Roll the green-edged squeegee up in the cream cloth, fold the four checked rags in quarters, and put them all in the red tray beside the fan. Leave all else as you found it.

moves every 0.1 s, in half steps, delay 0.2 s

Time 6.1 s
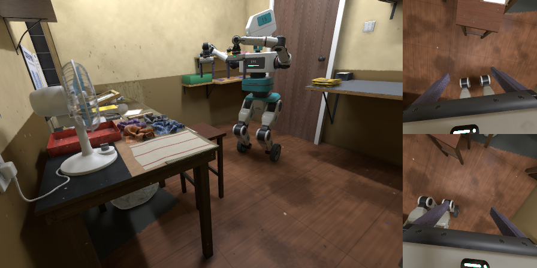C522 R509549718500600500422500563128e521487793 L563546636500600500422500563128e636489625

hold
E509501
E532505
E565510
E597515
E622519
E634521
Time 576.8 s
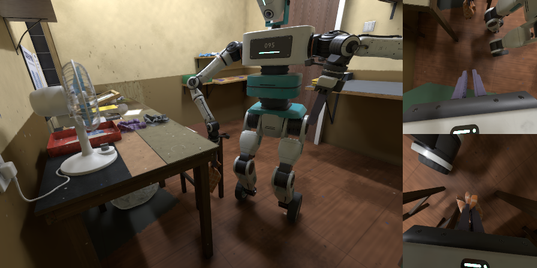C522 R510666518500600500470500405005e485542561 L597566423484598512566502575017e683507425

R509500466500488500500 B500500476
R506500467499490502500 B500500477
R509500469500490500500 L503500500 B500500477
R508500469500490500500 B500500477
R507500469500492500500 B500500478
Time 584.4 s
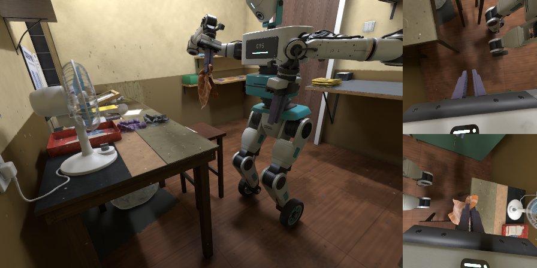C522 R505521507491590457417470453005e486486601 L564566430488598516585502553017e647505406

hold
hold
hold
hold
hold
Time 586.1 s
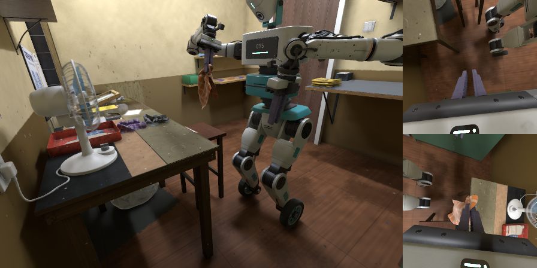C522 R505521507491590457417469453005e486486601 L564566429487598516585502553017e647505406

B548500497
B555500497
B560500496
B562500496
B562500496
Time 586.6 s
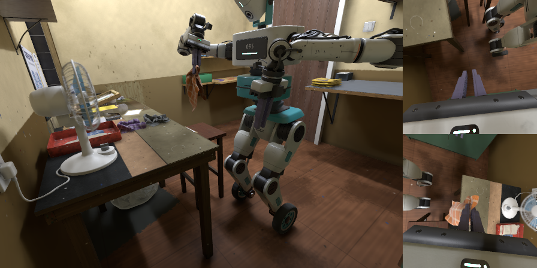C522 R487521496490590457417469454005e469486590 L545566418488598516585502552017e628505394

B559499497
B552499497
B544500497
B533500498
B521500499
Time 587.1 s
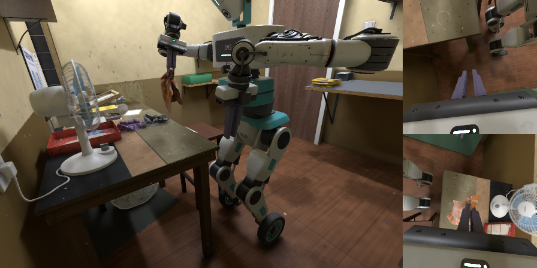C522 R459521479490590458416470455005e442486574 L516566401488598516586502551017e598505376

B509500499
hold
hold
hold
hold
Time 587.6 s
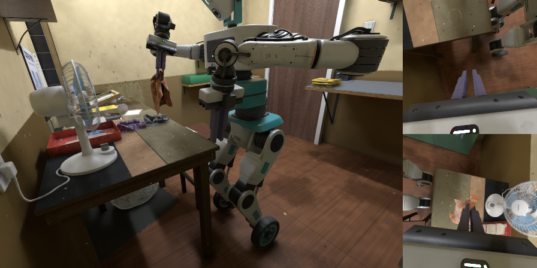C522 R450521475490590458416470456005e433486569 L507566396488598516586502551017e588505370

hold
hold
hold
hold
hold
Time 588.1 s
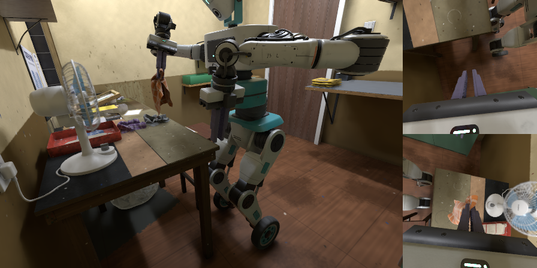C522 R450521475490590458416470456005e433486570 L507566396488598516586502551017e589505370

hold
hold
hold
hold
hold
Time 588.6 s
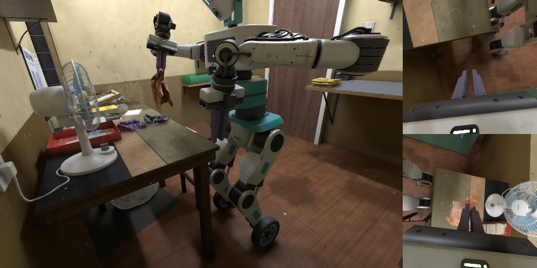C522 R450521475490590458416470456005e433486570 L507566396488598516586502551017e589505370

hold
hold
hold
hold
hold
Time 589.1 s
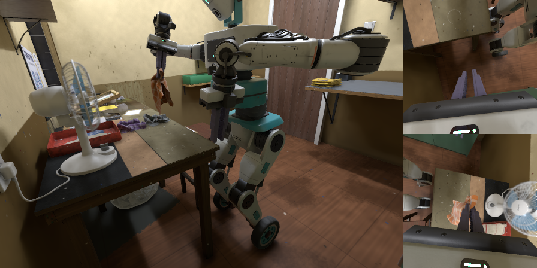C522 R450521475490590458416470456005e433486570 L507566396488598516586502551017e589505370

hold
hold
hold
hold
hold
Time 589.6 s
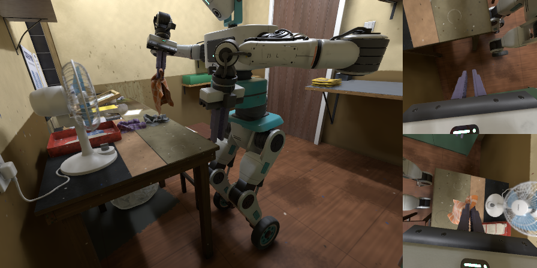C522 R450521475490590458416470456005e433486570 L507566396488598516586502551017e589505370

hold
hold
hold
hold
L496498509505500504540
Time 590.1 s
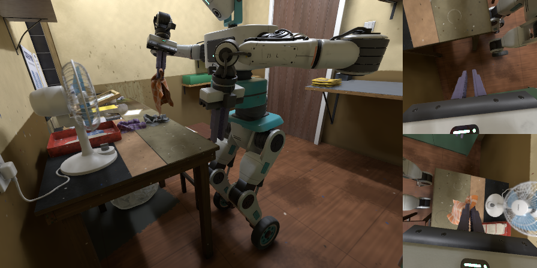C522 R450521475490590458416470456005e433486570 L507566396488598516586502551017e589505370

L490496520512500507540
L484492530520500510540
L482490536525498514540
L481488538526498516522
L481486540526498516500
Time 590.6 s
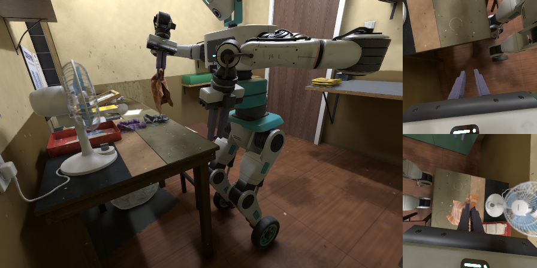C522 R450521475490590458416470456005e433486570 L505565400484596525586502551038e590505370

L481488538527498514500
L481488538527498514500
L481486538526500516500
L481486540526500516500
L478488541527498514500
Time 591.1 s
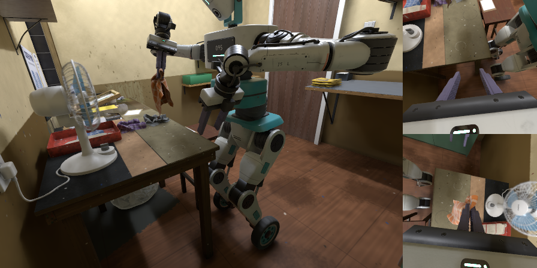C522 R450521475490590458416470456005e433486570 L500561410470583547585501553060e595505372

L477488543527498514500
L475488548526500516500
L471490553526500516500
L471492555526500516500
L471492553526500516500
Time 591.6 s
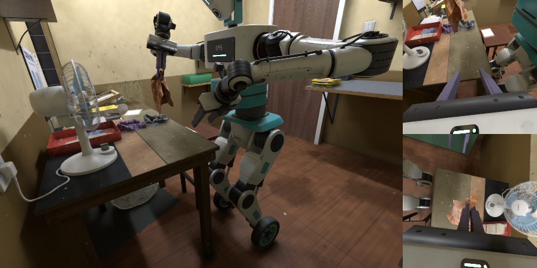C522 R450521475490590458416470456005e433486570 L494558422459564565585500553060e596507372

L471490553525500518500
L471490553525500518500e483528500
L471490553524500516500
L472490551524500516500
L480492542519498512500
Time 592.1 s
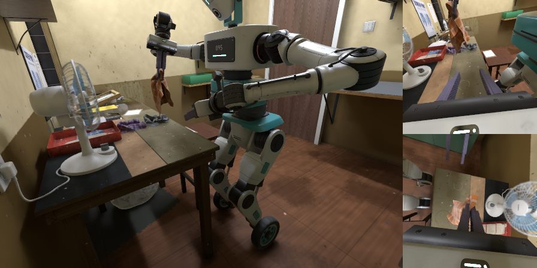C522 R450521475490590458416470456005e433486570 L486555437451539578585500553060e592514372

L486494527514498508500
L493496512507500505500
hold
L500498500
hold
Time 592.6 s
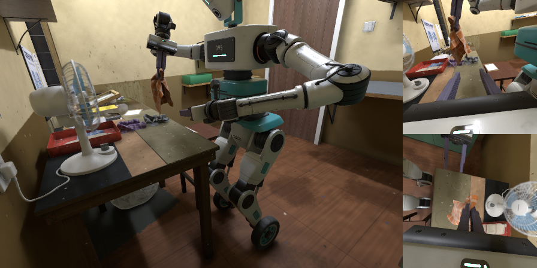C522 R450521475490590458416470456005e433486570 L481554447448522582584500554060e588523374

hold
hold
L491500514504500501496
L481498529505500504500
L470496544507500505500
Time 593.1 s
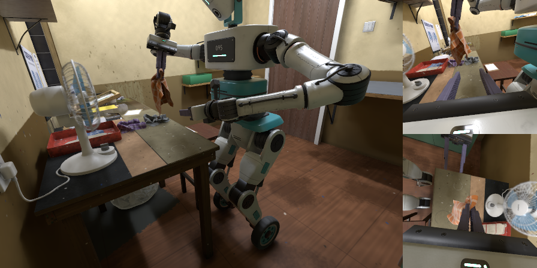C522 R450521475490590458416470456005e433486569 L481553447448522582584500554060e588522374

L463494552509500505500
L460496555511500506496e451538511
L462496556511500506500e452544518
L463494552509500505496e459550525
L465496549507498505500e461542524
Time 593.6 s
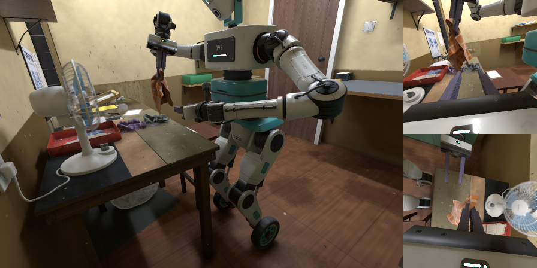C522 R450521475490590458416470456005e433486569 L471552460447512584585500553052e578532376

L470498540505498504496
L478498536
L479498533502500501500
L480500531
L480500531502500501500
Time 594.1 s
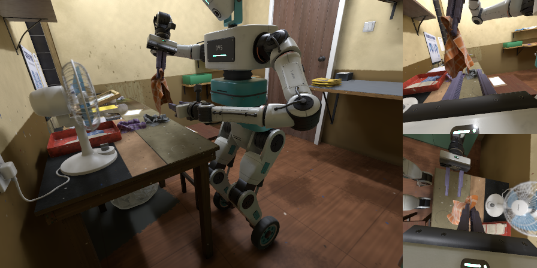C522 R450521475490590458416470456005e433486569 L463551472447506584585500553044e567541382

L480498531
L484500526
L489500517
hold
L499502502
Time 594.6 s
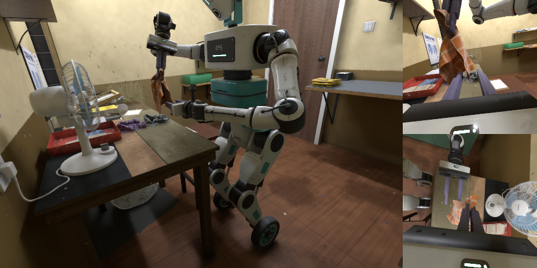C522 R450521475490590458416470456005e433486569 L458551480447504585585500553044e559545385

hold
L500500500501500503500
hold
L500500500500500500500
hold
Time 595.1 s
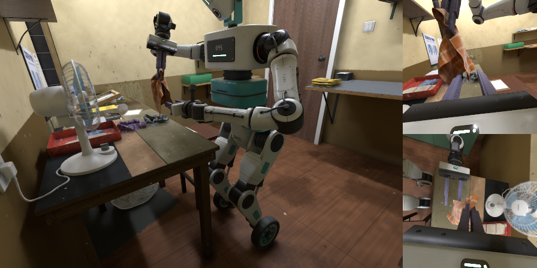C522 R450521475490590458416470456005e433486570 L458551481447504584585500553044e559545386

hold
L500502500500500500495
L498502499
L498502499e497496497
L498502499
L499502497500500500495
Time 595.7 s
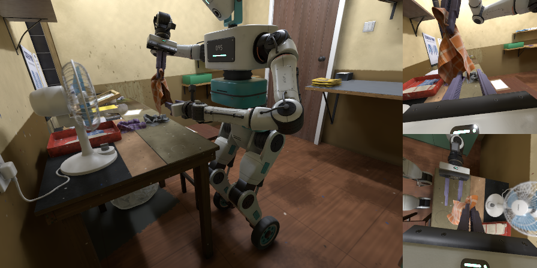C522 R450521475490590458416470456005e433486570 L458552481447504584585500553044e559546386

L500502500
L500502500500500500495
hold
L500500500500500500495
hold
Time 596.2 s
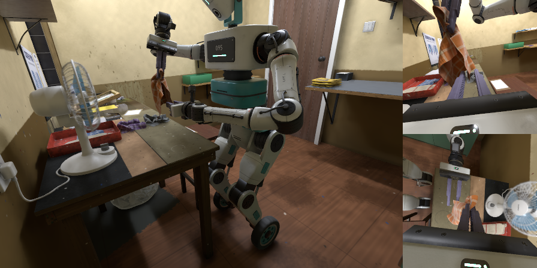C522 R450521475490590458416470456005e433486570 L457552481447504584585500553029e558545386

L500500500500500500495
hold
L500500500500500500495
hold
L500500500500500500496
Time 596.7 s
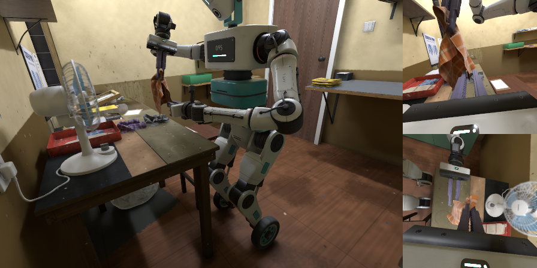C522 R450521475490590458416470456005e433486570 L457552481447504584585500553019e558545386

hold
L500500500500500500497
hold
L500500500500500500497
hold
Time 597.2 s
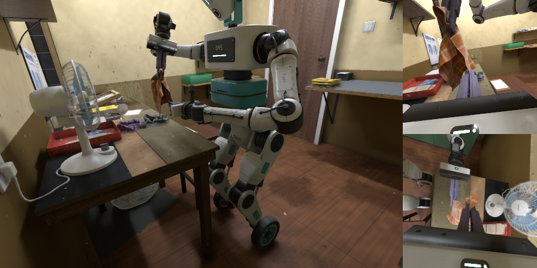C522 R450521475490590458416470456005e433486569 L457552481447504584585500553003e558545386

hold
L500500500500500500504
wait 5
L504492491495500496500
L510484480488500491500
L514478469481500488500
L515474461478500485500
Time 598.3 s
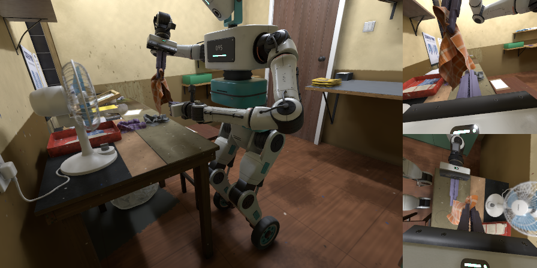C522 R450521475490590458416470456005e433486570 L458551480447506584584500553002e558543384

L516472457476500484500
L516472457476502484500
L516470457476502484500e502392473
L517468461476502484500e503400482
L511462470476500484500
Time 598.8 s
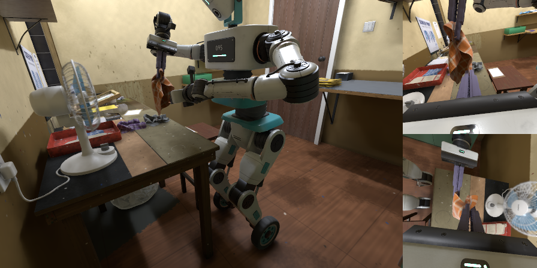C522 R450521475490590458416470456005e433486570 L462544469449529581584500554002e557517371

L505458476474500484500
L503456480474500484500
L503456480476500484500
L503456480476500484500
L503454480476500484500
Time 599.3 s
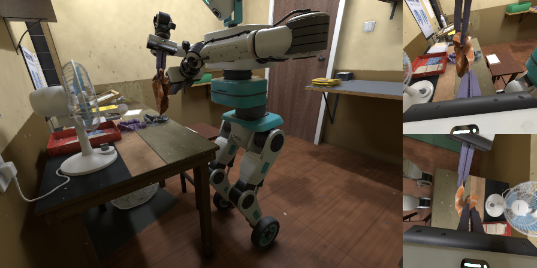C522 R450521475490590458416470456005e433486570 L465534461455555571584500554002e556492369

L503454480476500484500e480436518
L503456480478500485500e479440522
L504466484483500487500e482456519
L504476489488500491500
L503488493493500495500
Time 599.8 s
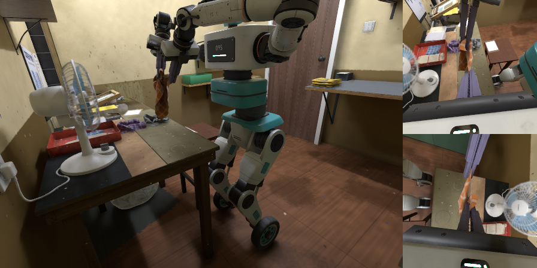C522 R450521475490590458416470456005e433486570 L466522455464575556584500554002e551475374

hold
hold
hold
hold
hold
